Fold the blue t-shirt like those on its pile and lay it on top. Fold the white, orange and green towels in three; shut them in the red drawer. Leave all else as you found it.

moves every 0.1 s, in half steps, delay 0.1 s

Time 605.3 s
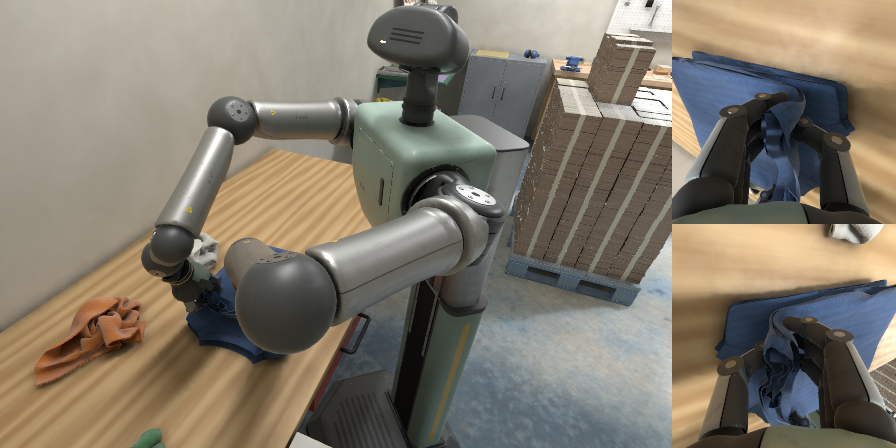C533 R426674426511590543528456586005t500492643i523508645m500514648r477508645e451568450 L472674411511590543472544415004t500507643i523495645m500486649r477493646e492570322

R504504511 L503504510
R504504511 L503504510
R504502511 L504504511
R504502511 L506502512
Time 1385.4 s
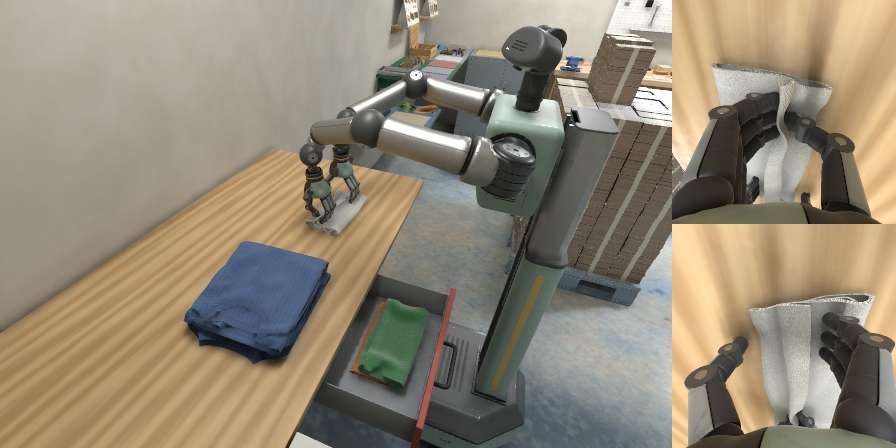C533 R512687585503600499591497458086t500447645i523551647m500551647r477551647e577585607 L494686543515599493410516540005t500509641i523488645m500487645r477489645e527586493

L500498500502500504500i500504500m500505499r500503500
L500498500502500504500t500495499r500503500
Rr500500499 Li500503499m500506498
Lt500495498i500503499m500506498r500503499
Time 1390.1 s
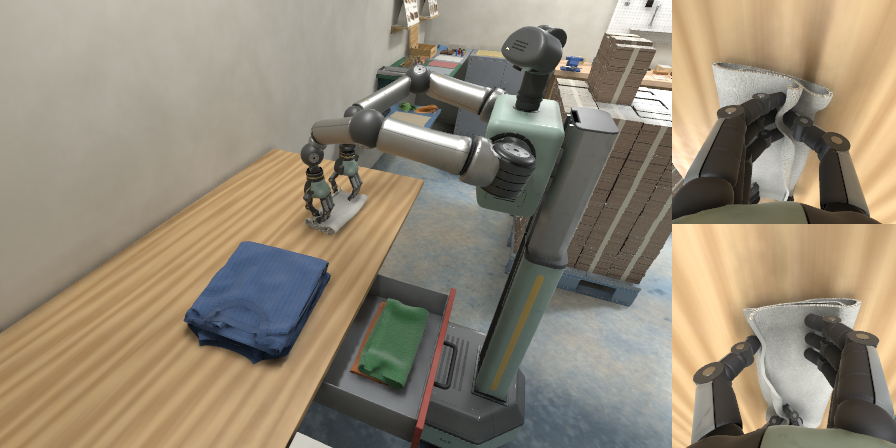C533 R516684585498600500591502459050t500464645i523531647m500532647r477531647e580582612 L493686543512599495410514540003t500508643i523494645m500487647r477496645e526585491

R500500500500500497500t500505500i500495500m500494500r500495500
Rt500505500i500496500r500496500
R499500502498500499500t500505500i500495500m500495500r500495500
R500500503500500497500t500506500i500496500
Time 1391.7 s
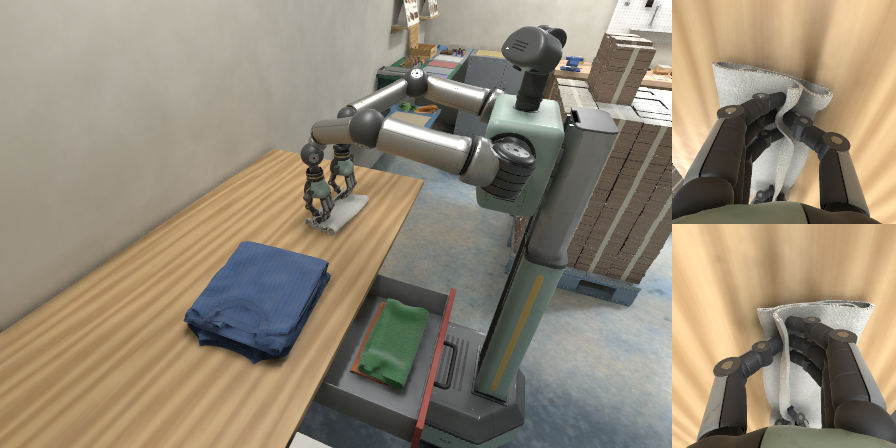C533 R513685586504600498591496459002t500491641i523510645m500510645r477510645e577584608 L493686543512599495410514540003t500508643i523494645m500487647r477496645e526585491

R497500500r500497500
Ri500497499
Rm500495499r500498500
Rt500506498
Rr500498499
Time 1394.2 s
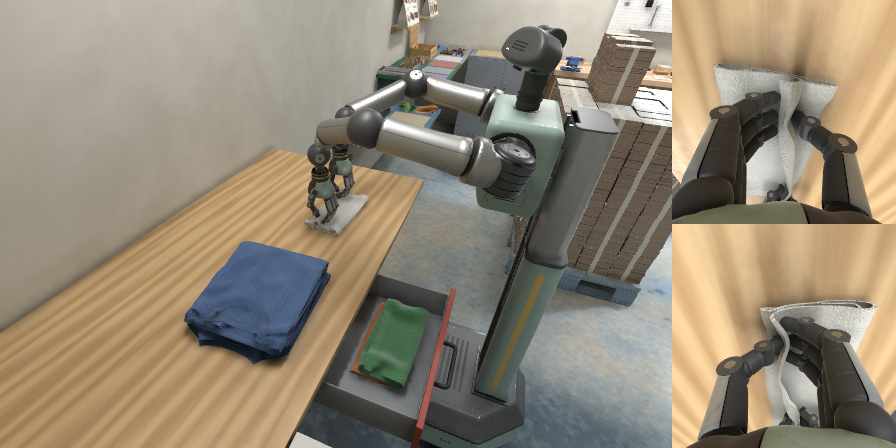C533 R512685587505600498591495459001t500492642i523505644m500511646r477505645e576584606 L495685542506600498409507541015t500518645i523486647m500486646r477486646e525583484

Lt500504500i500495500m500495500r500495500
L505496497t500506500i500494500m500494500r500494500
Lr500494500
L504498498
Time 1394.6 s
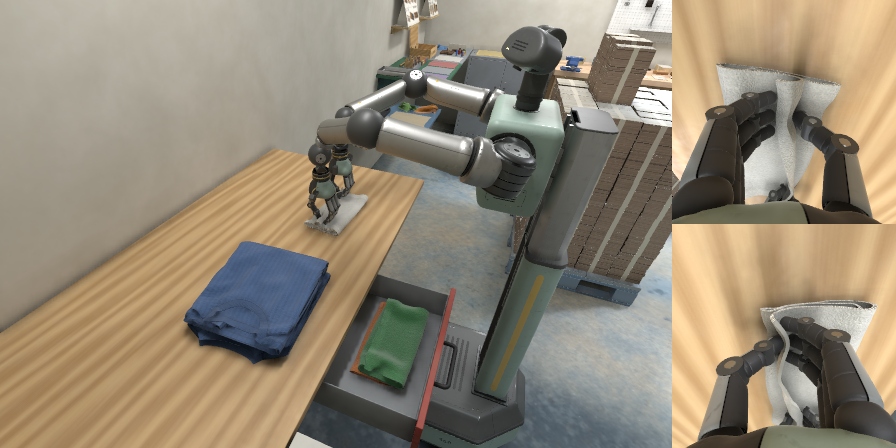C533 R512685587505600498591495459001t500492642i523505644m500511646r477505645e576584606 L496685542506600497409507541021t500520645i523482647m500481647r477482646e524583483

hold
hold
hold
L501502496504500511500t500499500m500501500r500501500
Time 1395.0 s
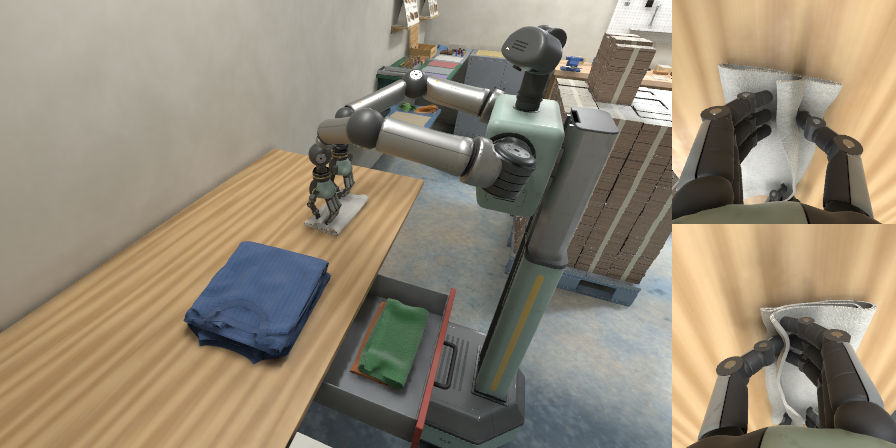C533 R512685587505600498591495459001t500492642i523505644m500511646r477505645e576584606 L496685542506600498409507541027t500523645i523478647m500478647r477478647e524583483

L501506493508500522500t500497500i500502500m500502500r500502500
L501502496508500516500t500497499i500501500r500501500
L500498500t500492498i500504499m500504499r500503499
L496500502t500488496i500507498m500506498r500506498
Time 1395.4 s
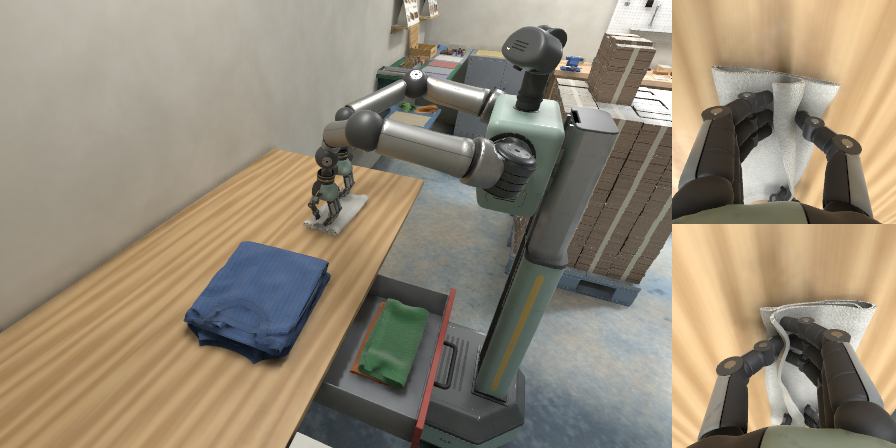C533 R512685586505600498591495459001t500492642i523505644m500511646r477505645e576584606 L496685541496600502409496541024t500521645i523479647m500480647r477479647e523582477

L496500502t500488496i500507498m500507498r500507498
L498500503t500490497i500506499r500506499
L499498502i500505499m500505499r500505499
L499498502t500495499r500504500
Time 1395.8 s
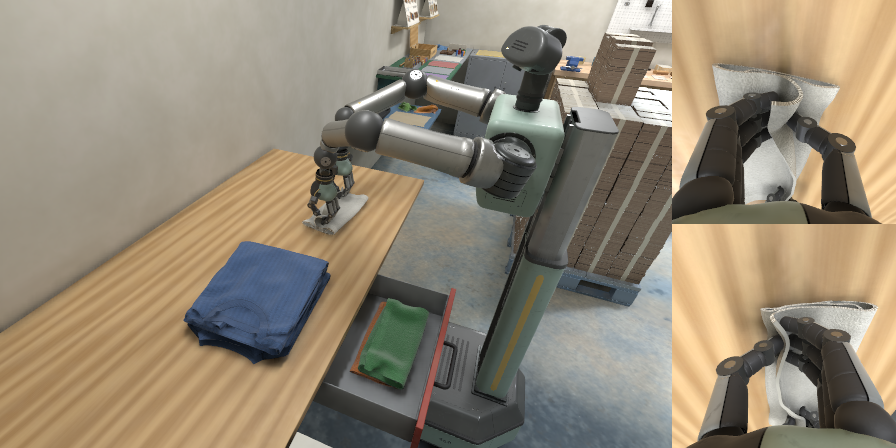C533 R512685587505600498591495459001t500492642i523505644m500511646r477505645e576584606 L494686542496600502409496541006t500510641i523486645m500486645r477485645e523582478

L497498500500500497500t500496499i500504500m500504500r500504500
L497498500498500496500t500496499i500503500r500504500
L498498503498500496500t500496499i500503500m500504500
L498498503498500496500t500495499i500503500m500505499r500503500
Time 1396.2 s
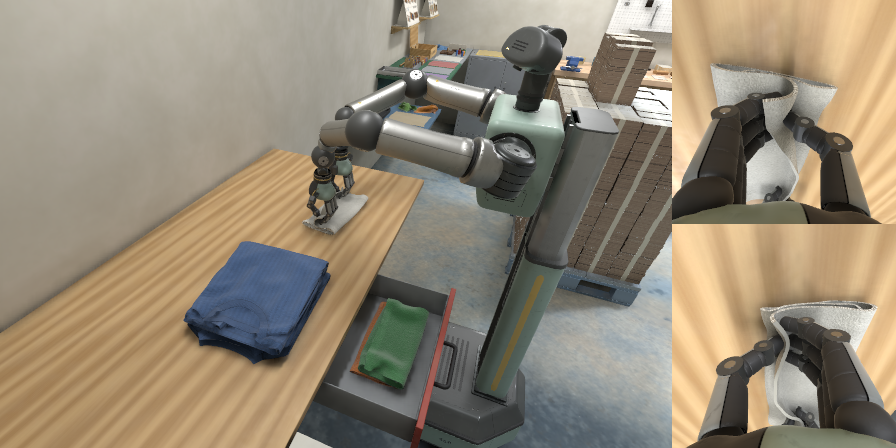C533 R512685587505600498591495459001t500492642i523505644m500511646r477505645e576584606 L493685542498600501409498541002t500508641i523490645m500488645r477489645e524583479

L499500502r500503499
Lt500495498i500503499m500506498
Lt500494497i500503499m500507498r500503499
Lt500494498r500502500
hold
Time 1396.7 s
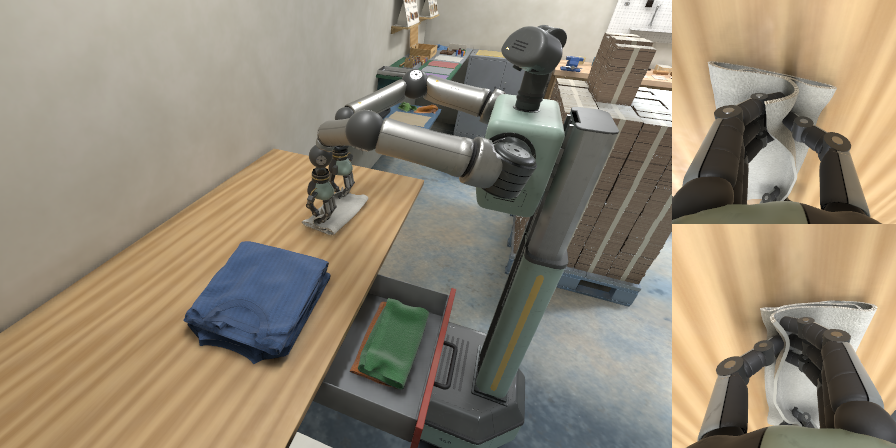C533 R512685587505600498591495459001t500492642i523505644m500511646r477505645e576584606 L493686543500600500409500541002t500507642i523493644m500488646r477493644e524583481

hold
Lt500494497i500502500m500508498r500501500
hold
Lt500493497
Lr500501500
hold
Li500502500r500502500
Lm500509498
Li500502499m500509497
hold
Lt500492496i500502499m500509497
R503496500502502507500 L501494498502502504500t500494497i500501500m500508497
R500494500506506515500 L498490499504506508500t500499500i500497501m500505499r500497501
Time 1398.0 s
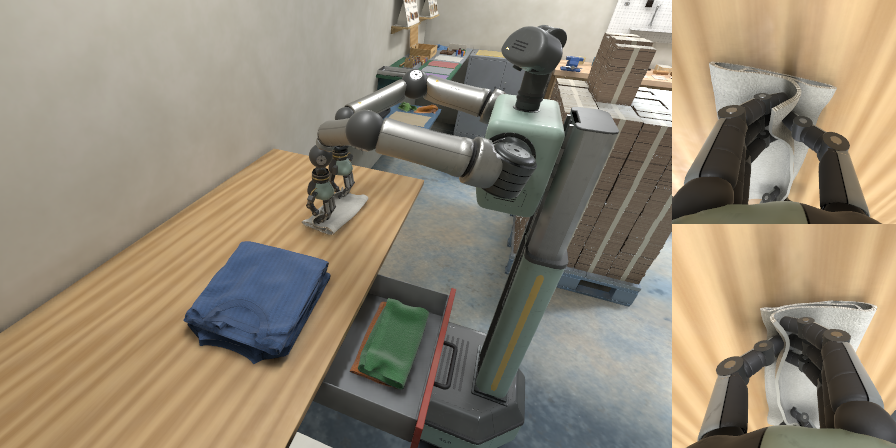C533 R512685587505600498591495459001t500492642i523505644m500511646r477505645e576584606 L493686543500600500409500541001t500507643i523495644m500488647r477495645e524583481

R500490500511508519500t500505498i500501500m500493498r500499500 L497488498506508512500t500505502i500494502m500501500r500494502
R501490498511508522500t500501500i500503501m500497499r500503501 L497486498507506513500t500505502m500502500r500495502
R500490497511506522500t500495502i500508502m500502500r500507502e513484516 L497486498509506515500t500509502i500494501m500499499r500494501
R498490499509506520500i500506502m500501500r500506502 L497486498507508513500t500504501i500498500m500501499r500498500
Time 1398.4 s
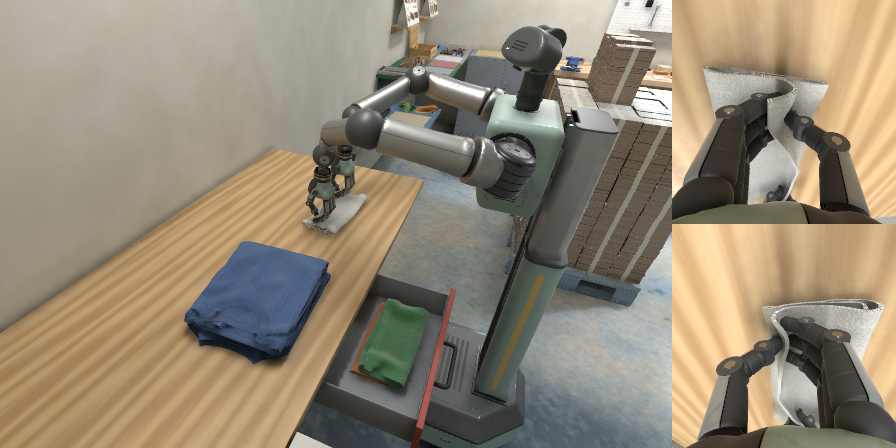C533 R511684587492600505589509455002t500491643i523506644m500511647r477506645e580582612 L492684542492600504411491545004t500510644i523491646m500488647r477491646e523581476

R496492499507506513500t500491502i500508502m500505500r500508501 L494488501505506509500t500505500i500496500m500497499r500496500
R493494502502504504500t500496501i500502501m500501500r500502500 L491490505502502504500t500501500i500499500m500499500r500499500
R492494504498500499500t500495501i500504500m500504500r500504500 L491494505498500499500t500504500i500496501m500496501r500496501
R492494507t500499500i500501500m500501500r500501500 L488494506t500501500i500499500m500499500r500499500
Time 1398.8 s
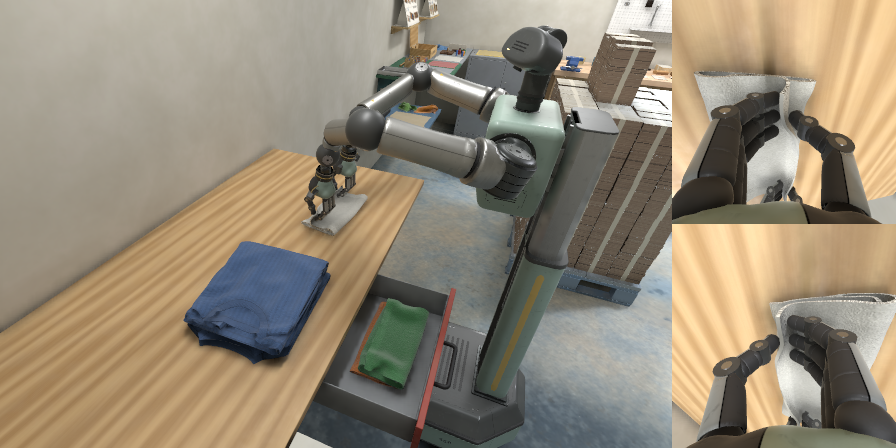C533 R510682587482598510585520452011t500485645i523513647m500514647r477513646e581580613 L490681543485599509414483548010t500515645i523487646m500487646r477487646e523579473

R493494505500500497500t500496500i500505500m500504500r500504500 L491492505498500499500t500504500i500495500m500496500r500495500
R493494502498500496500t500499500i500501500m500501500r500501500 L489492504t500500499i500499500m500499500r500499500
R493496502t500496500i500504500m500503500r500504500 L489496504t500503500i500496500m500496500r500496500
R492500504t500499500i500501500m500501500r500501500 L489500504498500499500t500501500i500499500m500499500r500499500
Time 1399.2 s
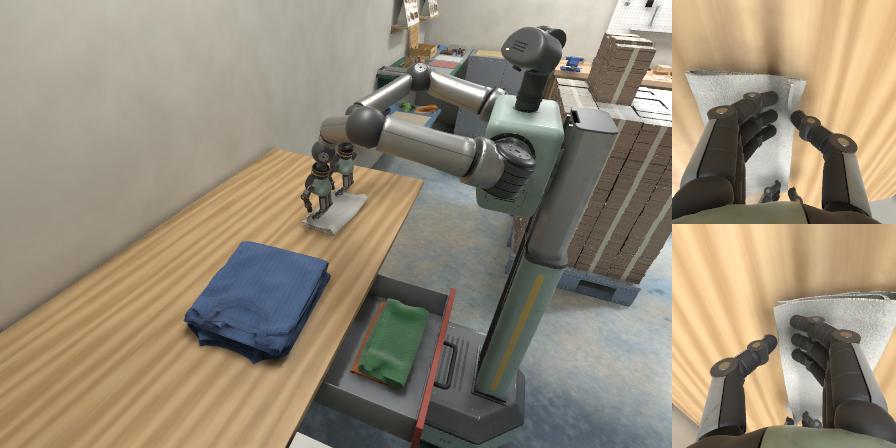C533 R508681588485598509586518452016t500482645i523516647m500516647r477516646e580580612 L487680544486599507413485548015t500517645i523484646m500485647r477484646e524579476

R492504504t500496500i500504500m500504500r500504500 L488502506t500504500i500496500m500496500r500496500
R495504503t500499500i500501500m500501500r500501500 L488504506t500501500i500499500m500499500r500499500
R495502503498500499500t500496500i500504500m500504500r500504500 L489504504t500504500i500496500m500496500r500496500
R494502501t500499500i500501500m500501500r500501500 L491502505t500501500i500499500m500499500r500499500
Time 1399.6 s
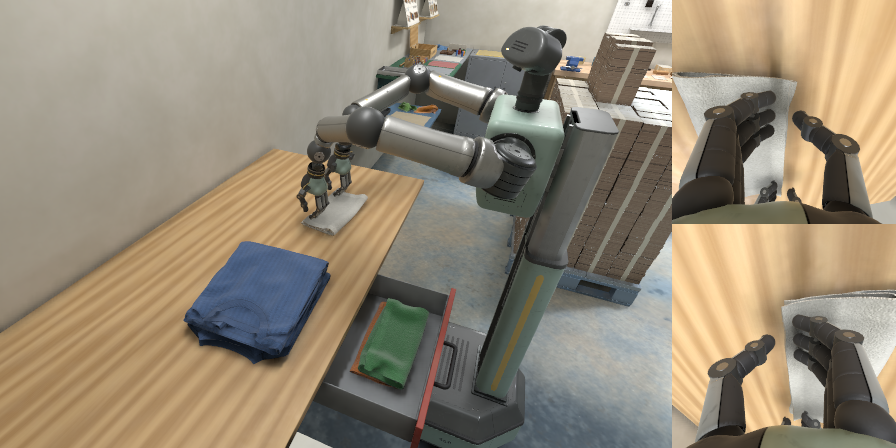C533 R505682589485599508586517452021t500480645i523519647m500519647r477519647e579581610 L484681545487599507413486548020t500520645i523481646m500482647r477482647e524580479

R494504501t500496500i500504500m500504500r500504500 L492506504501500498500t500504500i500496500m500496500r500496500
R496506502500500497500t500499500i500501500m500501500r500501500 L493510502t500501500i500499500m500499500r500499500
R496506502498500496500t500496500i500504500m500504500r500504500 L493510502498500499500t500504500i500496500m500496500r500496500
R496506502498500496500t500495500i500504500m500504500r500504500 L492510504t500505500i500495500m500495500r500495500
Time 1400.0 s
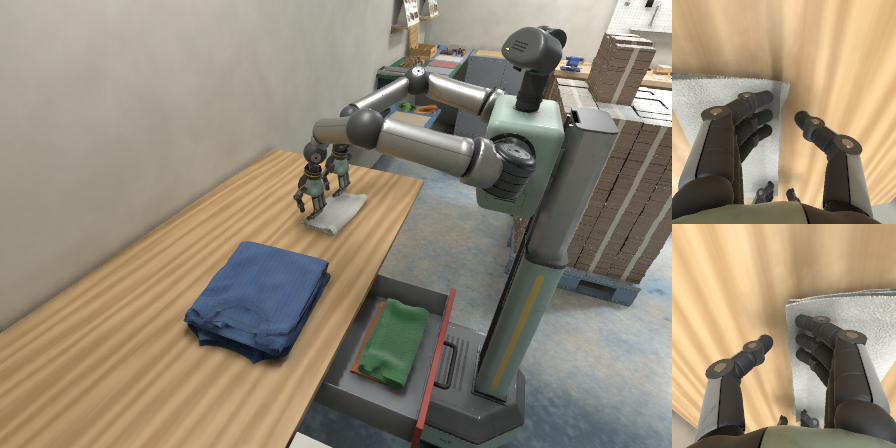C533 R504683589487599507586515452027t500477645i523522647m500522647r477521647e578582609 L481683546488599507413486548025t500522645i523479647m500479647r477479647e524582481

R499508502498500499500r500504500 L496510502t500505500i500496500r500496500
R502510501500500503500 L500512500
R503506500 L503508500502500501500
R503502500i500501500 Li500499500r500499500
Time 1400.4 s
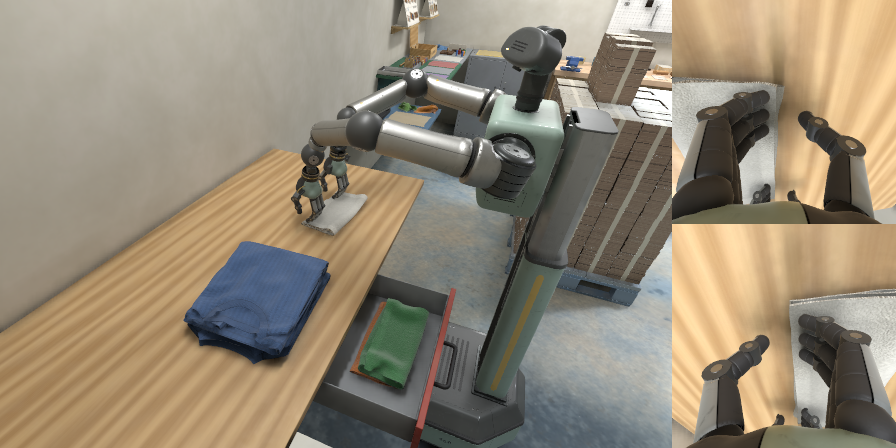C533 R503685589488599507587514452034t500473645i523525647m500525647r477525647e577584608 L480685547488599506413487548034t500526645i523475646m500475647r477475647e524584483

Rm500501500
Rr500501500
Lm500498500
R503492500i500501500m500501500 L503492500i500498501
R503480500r500501500 L501480498r500498501
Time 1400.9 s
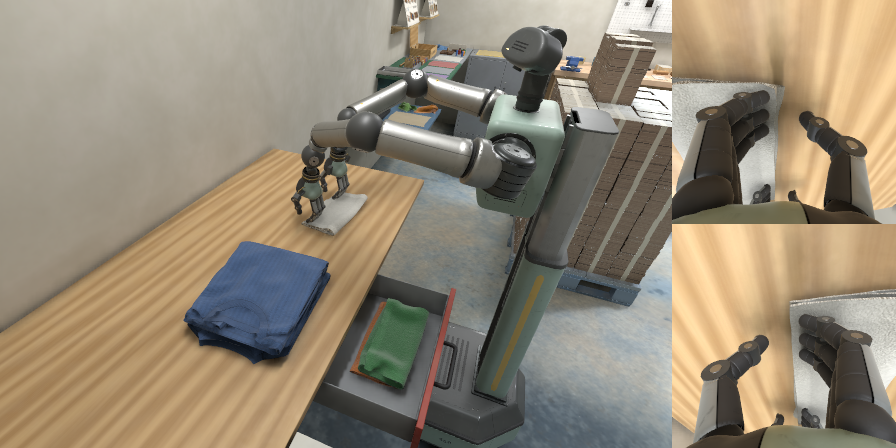C533 R503686589487599507587514452035t500473645i523525646m500525646r477525646e577584608 L480686547488599507413486548035t500527645i523475646m500475646r477475646e524585483

R503470500 L502470497i500498501
R504468498i500501500m500501500 L504468498t500501500i500499500r500499500
R508474496500512500500 L507474498498490499500
R512484494497528498500t500499500r500501500 L511484496498474496500
